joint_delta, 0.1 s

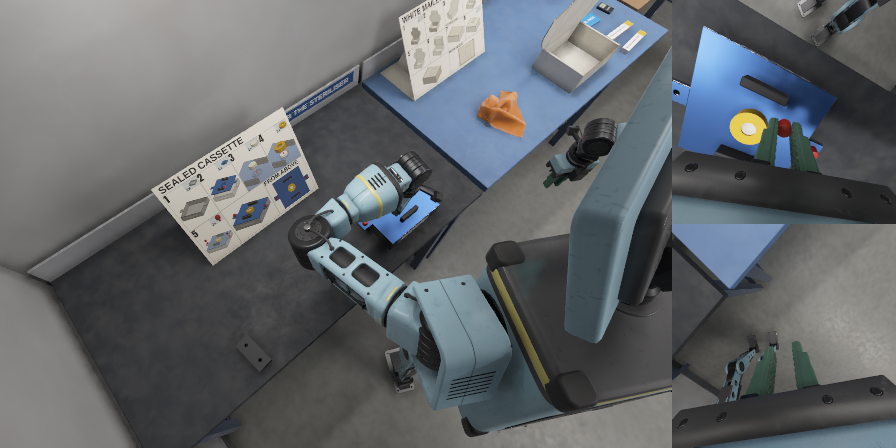R joints 115 56 -122 115 91 -69 -124, 396 -288 160, 0 0 -100, 2 -100 0, 22. L joints 74 40 -78 109 70 -92 -69, 409 174 116, 0 1 -100, -70 72 1, 16. Torso joints 512. Base. Camera -52 464 1089, 41 -9 -91, -18 -98 2

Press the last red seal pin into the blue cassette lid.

R500501500500500501499500 L520394498384493496487484 B500500500
